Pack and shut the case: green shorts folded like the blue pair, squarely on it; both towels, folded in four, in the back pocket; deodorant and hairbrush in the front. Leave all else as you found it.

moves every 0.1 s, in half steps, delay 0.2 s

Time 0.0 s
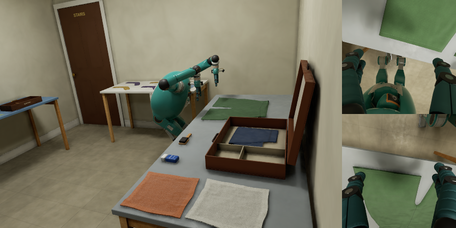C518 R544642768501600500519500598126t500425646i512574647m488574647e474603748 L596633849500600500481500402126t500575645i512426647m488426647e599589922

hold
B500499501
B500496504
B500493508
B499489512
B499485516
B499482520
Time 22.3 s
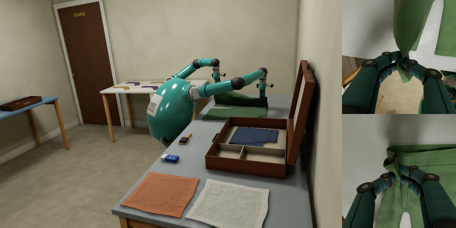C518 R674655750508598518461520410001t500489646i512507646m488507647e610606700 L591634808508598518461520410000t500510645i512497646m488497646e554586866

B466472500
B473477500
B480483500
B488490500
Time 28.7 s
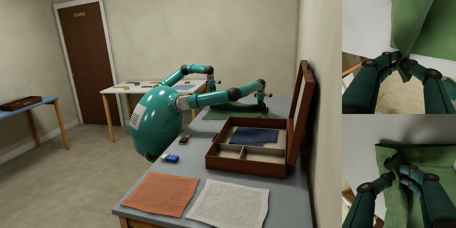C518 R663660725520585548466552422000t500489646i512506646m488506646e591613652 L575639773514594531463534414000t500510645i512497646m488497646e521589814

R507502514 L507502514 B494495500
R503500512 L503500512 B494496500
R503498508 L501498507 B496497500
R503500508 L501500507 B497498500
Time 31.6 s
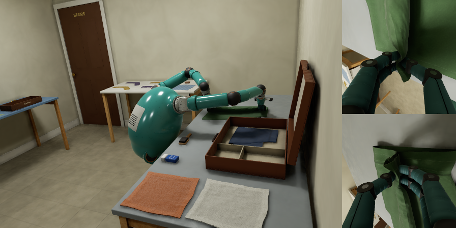C518 R663665722524579557469562428000t500489646i512506646m488506646e589617645 L564656745523582553468558425000t500510645i512497646m488497646e529591784

R502506496 L486528470506500496500
R502506496503500499500 L488524477505500498500
R501504498503500499500 L492518484504500500500
R501504498 L493516486503500499500
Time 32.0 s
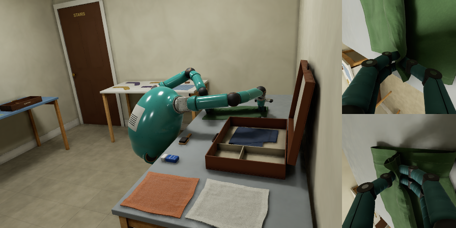C518 R663666721525577559470564429000t500489646i512506646m488506646e588618643 L561662739525578558470563428000t500510645i512497646m488497646e530591774

R501504498503502499500 L491518485503500499500
R501504498 L491518485503502499500
R502504496503500499500 L493516486503502499500
R502502496 L495512491502500501500
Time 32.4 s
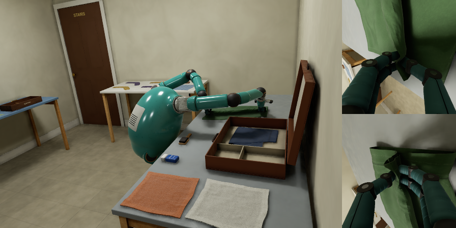C518 R663667721526576560470565431000t500489646i512506646m488506646e588619642 L560666736526576560470565430000t500510645i512497646m488497646e531593769

L497504497
hold
hold
Rt500531481i500480489m500478488 Lt500473483i500520488m500520488
R504498502t500512492i500497497m500496496 L497498501t500491493i500501496m500501496
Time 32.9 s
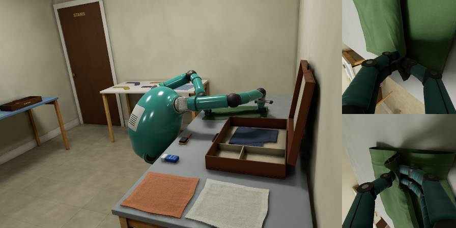C518 R663668721526575561470566431000t500489646i512506646m488506646e588619641 L559667734526575561471566431000t500510645i512497646m488497646e532595766

R504496502t500488499i500517501m500517500 Lt500514500i500480500m500480500
R504496502t500479500i500524501m500524501 L499496502t500522501i500474501m500474501
R502496501t500476501i500525501m500524501 L501496503t500525502i500473501m500473502
R501498503t500486500i500513500m500513500 Lt500513501i500486501m500485501
R501498503t500496500i500504500m500504500 L501498503i500495500m500495500
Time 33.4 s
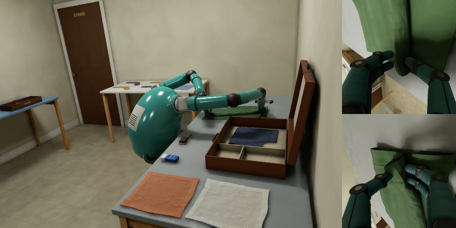C518 R663667721526575561470566431031t500475645i512523647m488524647e588619642 L559667734526575561470566431030t500525645i512477646m488478646e532594766

R499498502 L501498503t500499500
R499498502m500499500 L501498503i500501500
R501498503 L501496503
R501498503
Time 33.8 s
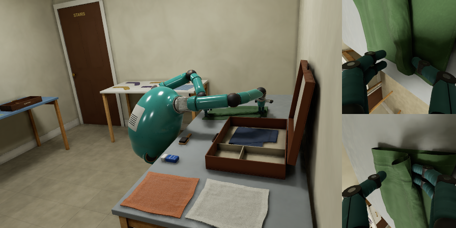C518 R664666721526575561470566431047t500467646i512531647m488532647e588619642 L559667735526575561470566431047t500533645i512468646m488469646e532594767

L501498503
R499498502 L501498503
R501498503
R501498503 L502498501
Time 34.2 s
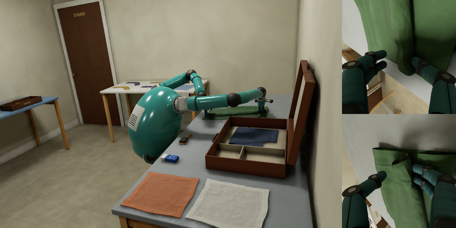C518 R664666722526575561470566431047t500467646i512531647m488532647e588619642 L559666735526575561470566431046t500532645i512469646m488469646e531594768

R501498503 L501498503
R501496503 L501496503
hold
hold
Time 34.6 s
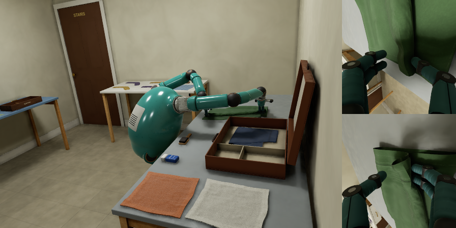C518 R664666722526575561470566431047t500467646i512531647m488532647e588619643 L560665736526575561470566431046t500532645i512469646m488469646e531593768

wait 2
R492494503490500504500t500492500i500508500m500508500 L508494501492500503500t500509500i500491500m500491500
R483490504482500507500t500483500i500517500m500517500 L514490502482500507500t500517500i500483500m500483500
R480486507477500508500t500476500i500524500m500523500 L518488503476500510500t500524500i500476500m500476500
R481488505476500510500t500478500i500522500m500522500 L517488501478500510500t500522500i500478500m500478500
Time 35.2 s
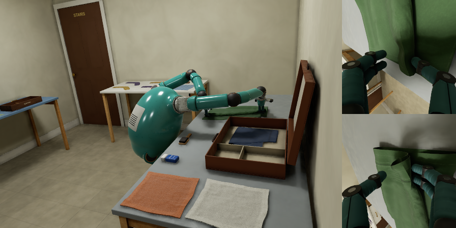C518 R663665722525577559469564429050t500466646i512533647m488533647e589618644 L560665736525577559469564430050t500534645i512467647m488467646e531593769

R481486503476500510500 L519488501479500509500
R481488503477500508500 L519488501477500508500
R481488505479500509500 L518488503476500510500
R481488505478500510500 L516488503478500510500
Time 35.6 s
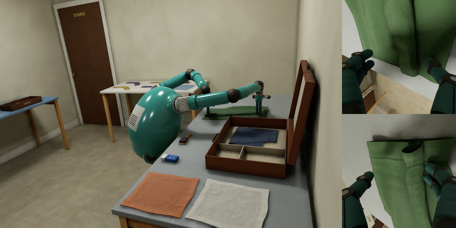C518 R659662723519587545465549420101t500440646i512558647m488558647e590613650 L564662736520587545465549420101t500560646i512442647m488442647e531594778

R481488505476500510500 L519490501479500509500
R481488503477500508500 L519490501479500509500
R481488505477500508500 L519488501478500510500
R481488505476500510500 L517488501478500510500
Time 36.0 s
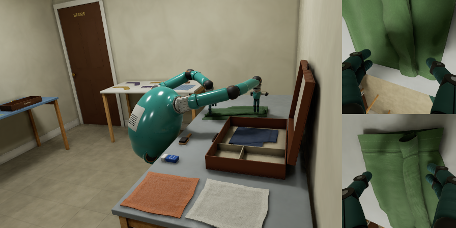C518 R654660724513595530463532413105t500438646i512560647m488560647e590610658 L568660736513595530463533413105t500562645i512440647m488440647e531595786

R481488505478500510500 L516490503479500509500
R481488505478500510500 L518490503479500509500
R481490505477500508500 L519490501476500510500
R482492507479500509500 L519492501479500509500
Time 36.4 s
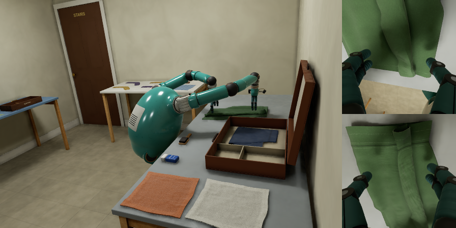C518 R650657724506599514461515409105t500438646i512560647m488560647e591607667 L571658736506599514461515409105t500562645i512440647m488440647e530599792

R486502507482500507500 L516504504484500508500
R490514504484500506500 L514516504487500505500
R493522506487500505500 L513522505487498505500
R493524506489500506500 L511522505487500505500
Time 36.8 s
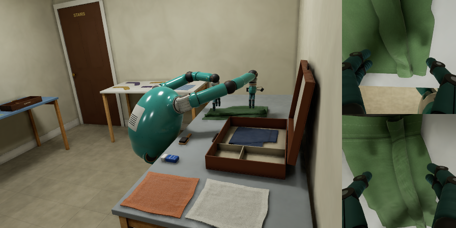C518 R646656726499600499460499408105t500438646i512560647m488560647e590606678 L575657736499600499460499408105t500562645i512440647m488440647e530603796

R493524506489500506500 L511522505488500503500
R493522506488500503500 L513522505488500503500
R492522508488500503500 L513522505489500506500
R493522506487500505500 L513522505489500506500
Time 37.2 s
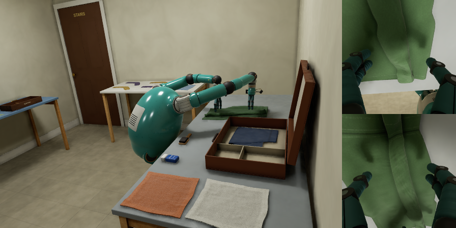C518 R644661726495599490461488409105t500438646i512560647m488560647e589609686 L578661737495599489461488409105t500562645i512440647m488440647e531608799

R493522506487500505500 L511522505488500503500
R493520506490500504500 L509522504488500503500
R493512495 L502512494
R492504484497500501500 L494504482
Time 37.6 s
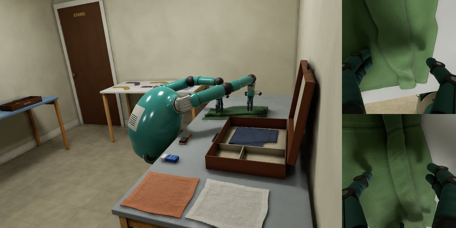C518 R642666727491598480461478410105t500438646i512560647m488560647e587613695 L580666738491598481461479410105t500562645i512440647m488440647e531614800

R490500476 L489500474500500500500
R490500478 L489500476
R490498478 L490500476
R490498478 L490500476
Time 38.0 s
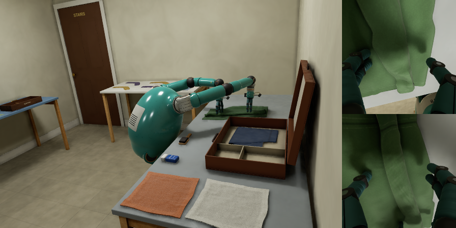C518 R641667725490597477461475411105t500438646i512560647m488560647e588613691 L580668735490597478461476411106t500562645i512439647m488439647e531616800

R492500477 L490500476
R492500477 L490500476
R490500478 L490500476
R490500478 L490500478e502490490
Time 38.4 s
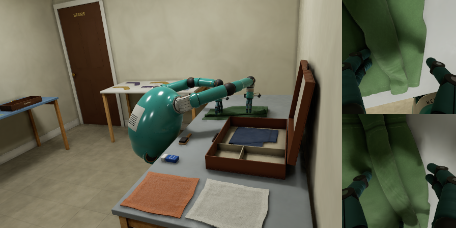C518 R639667720490597477461475411105t500438646i512560647m488560647e590610682 L578668730490597477461476411106t500562645i512439647m488439647e532615798

R491500479 L490500478
R491500479 L490500476
R490502478 L490500476
R490500478 L490498476
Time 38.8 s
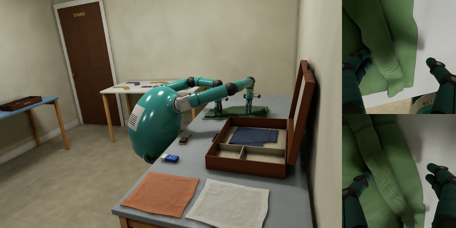C518 R637667716490597477461475411105t500438646i512560647m488560647e591609675 L575668725490597477462476411106t500562645i512439647m488439647e533614795

R491500479 L490498478
R491500479 L490500478
R491500479 L490500476
R492500477 L490500476
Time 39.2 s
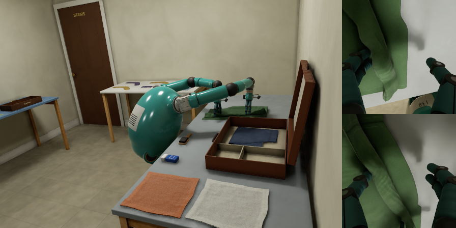C518 R635667711490597477461475411105t500438646i512560647m488560647e591608668 L573668720490597477461476411106t500562645i512439647m488439647e534614792

R492500477 L490500476
R491500479 L491500479
R494500489 L495500487
hold
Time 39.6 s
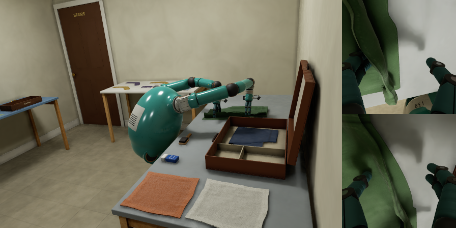C518 R633667706490597477461475411105t500438646i512560647m488560647e590607662 L571668715490597477462476411106t500562645i512439647m488439647e534613789

R500500500
hold
hold
hold
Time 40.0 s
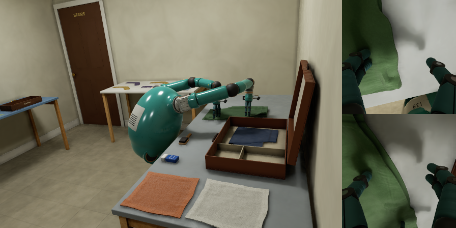C518 R632667705490597477461475411105t500438646i512560647m488560647e590607661 L571668713490597477461475411106t500562645i512439647m488439647e534613788

R500498500t500502500 L499498502500498500500t500498500m500501500
R495482502503502499500t500511500i500492500m500492500 L500482504504492502500t500489500i500509500m500509500
R492466503506502496500t500513500i500489500m500489500 L501466509508486501500t500487500i500512500m500512500
R490458502509504495500i500489500m500490500e490474478 L500458511509484499500i500512500m500512500
R488458503509504495500i500490500m500490500 L500460511509484499500t500495500i500505500m500505500
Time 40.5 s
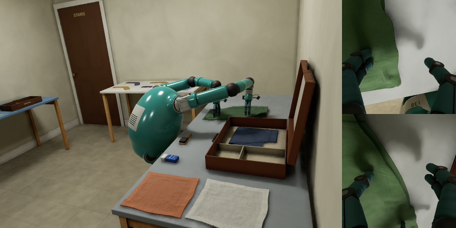C518 R631665705490597479460477411095t500445646i512556647m488556647e590606660 L571665714491597479465477409094t500555645i512444647m488444647e534612789

R488458503508504497500t500503500i500496500m500496500 L502458512511482500500t500497500i500505500m500505500
R487460505506504496500t500504500i500496500m500496500 L501460513511480500500t500499500i500501500m500501500
R481476509503508497500t500499500i500496500m500497500 L495476522506476500500t500497501i500508500m500509500
R474488515503510499500t500511499i500486499m500487499 L491488533504470502500t500501500i500503500m500503500
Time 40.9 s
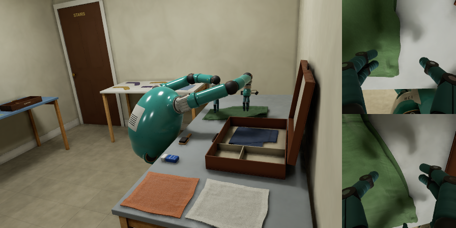C518 R629656706494599485457484411077t500452646i512546647m488547647e588601655 L571656717494599485478484404078t500548645i512453647m488453647e533605787

R471494516503510499500t500499500i500499500m500500499 L488494538503466503500t500494500i500505500m500505500
R470494515503508499500t500514498i500492499m500491499 L487494536503464503500t500480497i500514498m500514498
R470496515503508499500t500497500i500506500m500505500 L485494535502464501500t500498500i500502500m500501500e483480534
R471496516501510498500 L487494536502466501500t500505500i500495500m500495500
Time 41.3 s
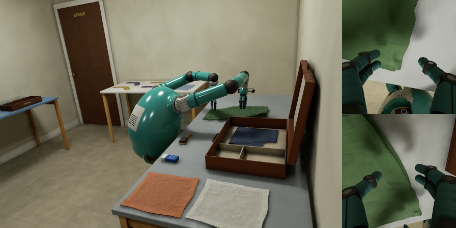C518 R623653709494599488451487414066t500457646i512539647m488540646e587600653 L569653724495599487501487401069t500544646i512458647m488458647e531601793

R471494518501510498500 L489496537501466503500m500491501
R469494517503510499500i500503500 L487496536503466503500
R470494515503510499500 L486494538503464503500t500502500
R470494515501510498500 L487494536503464503500
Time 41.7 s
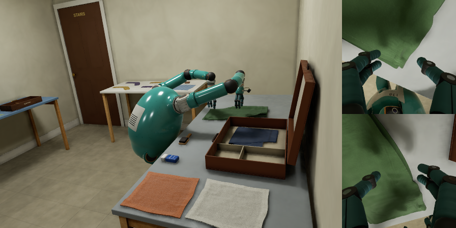C518 R617652713495599489445488417071t500455646i512543647m488544647e587598653 L566652732498599487527488404070t500544645i512457646m488457647e527598801

R470494515500510500500 L487494536503466503500
R471496516502508501500 L487494536502466501500
R471496516503508499500 L489494537502464501500
R469494517503510499500 L489494537503466503500
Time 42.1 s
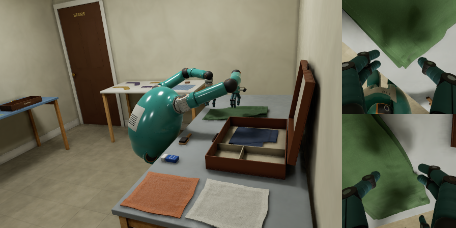C518 R610650716495599491439490422072t500455646i512544647m488544646e586597653 L563651740499599488551490415072t500545645i512456646m488456647e523595807

R469494517503510499500e496486505 L487494536503466503500
R470494515501510498500 L486496538504464502500
R470494515501510498500 L486496538504464502500e473482523
R471494516503510499500 L487494536503466503500e474482521
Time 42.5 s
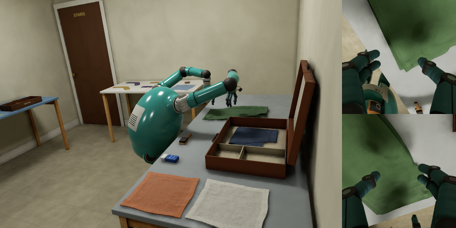C518 R604649720496600493433492426072t500455646i512544647m488544646e586596653 L560649747501599490572492431072t500545645i512456646m488456647e518593814

R471496516503510499500 L488494534501466503500
R470496515503508499500 L489494537501466503500
R470494515501508498500 L489494537504466502500
R470494515501510498500 L487494536504464502500
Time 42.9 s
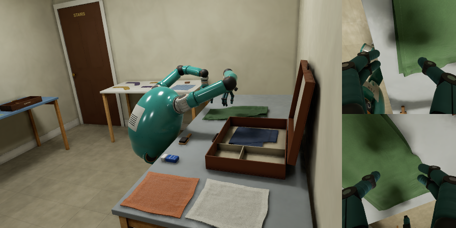C518 R597648724496600494428494431072t500455646i512544647m488544646e585594654 L558648755502600492588494453072t500545645i512456646m488456647e512590819

R471494516503510499500 L487494536503464503500
R471496518503510499500 L487496536503466503500
R471494518501510498500 L489496537504466502500
R470494515501510498500 L489494537502464501500
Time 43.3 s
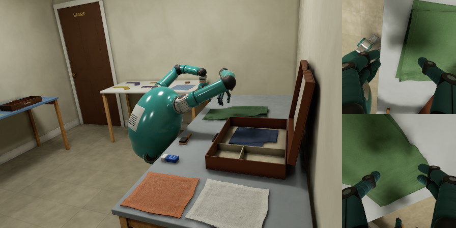C518 R591647728497600496423496436072t500455646i512544647m488544646e585592656 L555647763502600494597497477072t500545645i512456646m488456647e507588823

R470494515503510499500 L487494536501464503500
R470496515503508499500 L487494536503466503500e472488514
R471496516503508499500 L487494536503466503500e473488513
R471494516503510499500 L487494536504466502500e473490513
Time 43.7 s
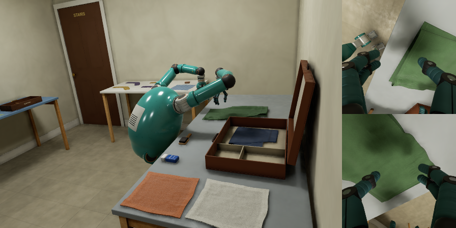C518 R584646731499600498418497442072t500455646i512544647m488544646e584591658 L552646771502600496600498504072t500545645i512456646m488456647e501586827

R470494515501510498500 L487494536504466502500
R470494515501510498500 L489494537501464503500
R471496518503510499500 L489496537501464503500
R473496517503508499500 L490496535504468502500
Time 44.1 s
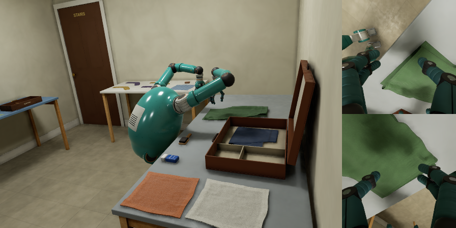C518 R578644735500600499415499448072t500455646i512544647m488544646e584589661 L549645779501600499595499530072t500545645i512456646m488456647e495584830

R484496508500504500500 L493496521504480502500
R493498501
L500500500500500500500
hold
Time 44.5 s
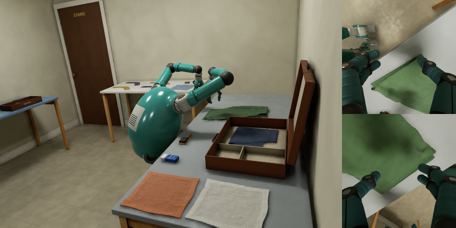C518 R573644738500600500412500452072t500455646i512544647m488544646e583587664 L547644785500600500588500548072t500545645i512456646m488456647e490584833

hold
B501502497
B503505491
B505509485
B507513479
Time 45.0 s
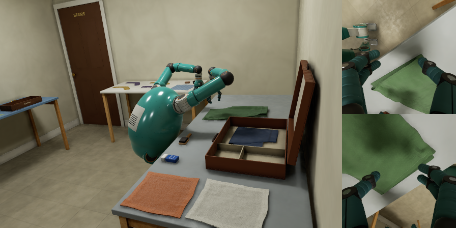C518 R573644737500600500412500452072t500455646i512544647m488544646e583587664 L548644785500600500588500547072t500545645i512456646m488456647e491584833

B510517473
B512521468
B514524463
B515526458
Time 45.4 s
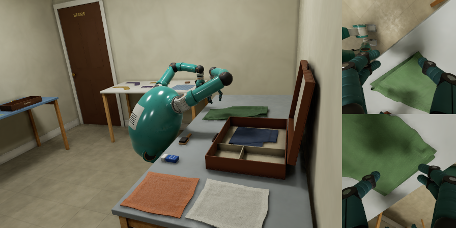C518 R575644737500600500409500458072t500455646i512544647m488544646e581587663 L552644786500600500591500542072t500545645i512456646m488456647e498584837

B517528454
B519531450
B520533447
B521535444
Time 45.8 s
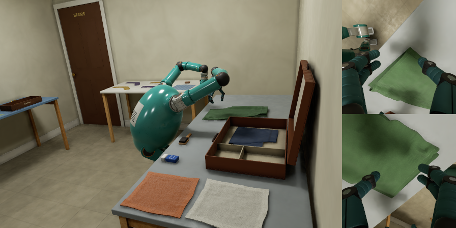C518 R578644735500600500405500469072t500455646i512544647m488544646e575587661 L562644787500600500595500530072t500545645i512456646m488456647e515584844

B522536441
B522536440
B523537439
B523537440
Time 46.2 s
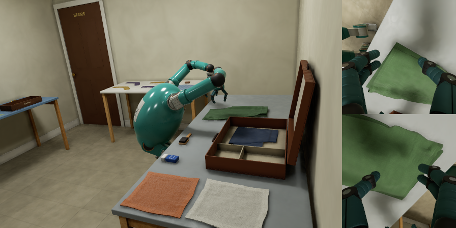C518 R583644733500600500401500486072t500455646i512544647m488544646e567587660 L575644786500600500599500514072t500545645i512456646m488456647e539584851

B523537440
B522536441
B521536442
B520534445
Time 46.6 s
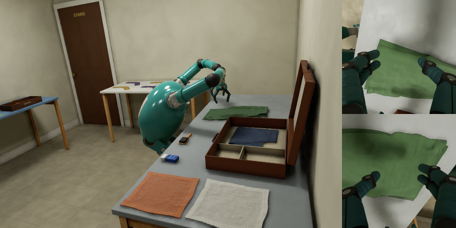C518 R587644729500600500400500504072t500455646i512544647m488544646e558587661 L590644783500600500600500495072t500545645i512456646m488456647e565584853

B520532448
B518530452
B517528455
B515525460
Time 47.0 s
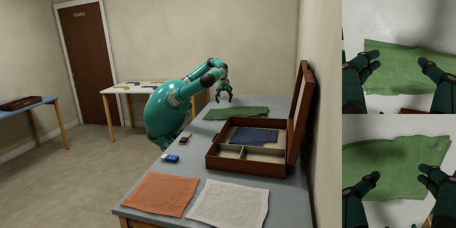C518 R590644725500600500402500521072t500455646i512544647m488544646e550587663 L602644778500600500598500479072t500545645i512456646m488456647e590584851

B513522465
B510518470
B508515475
B506512482
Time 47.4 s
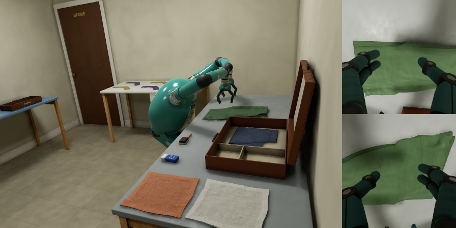C518 R593644722500600500406500533072t500455646i512544647m488544646e545587665 L611644773500600500594500467072t500545645i512456646m488456647e608584847

B505508488
B503504494
hold
hold
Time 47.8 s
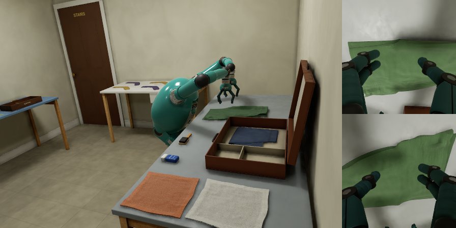C518 R593644720500600500408500539072t500455646i512544647m488544646e542587666 L614644770500600500592500461072t500545645i512456646m488456647e616584844

hold
L500500500
hold
hold
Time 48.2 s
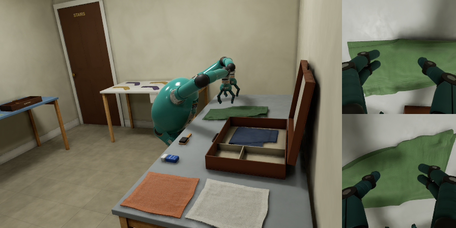C518 R593644720500600500408500539072t500455646i512544647m488544646e542587666 L614644770500600500592500461072t500545645i512456646m488456647e616584844

R500504500 L500504500
R503520497 L502520494
R507540494 L505540489
R507550494 L505548487
R507550494 L504548486
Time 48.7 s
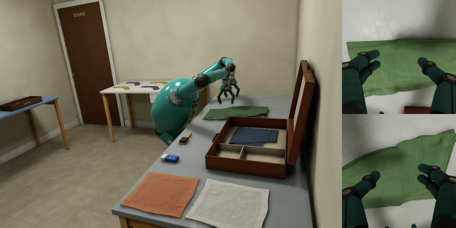C518 R594645720500600500408500539072t500455646i512544647m488544646e543588666 L615646769500600500592500461072t500545645i512456646m488456647e617585844

R509548495 L504548486
R507548494 L505548487
R507550494501502498500 L505550487
R507548494 L505546487
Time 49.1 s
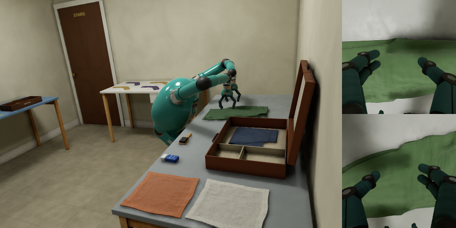C518 R595656719500600500408500539072t500455646i512544647m488544646e545593665 L616656766500600500592500461072t500545645i512456646m488456647e619589840

R506538496e505512498 L503538493e505510487
R503528499e504508500 L501528498
R500524500e504510500 L500524500
R499524502e506512500 L500524500
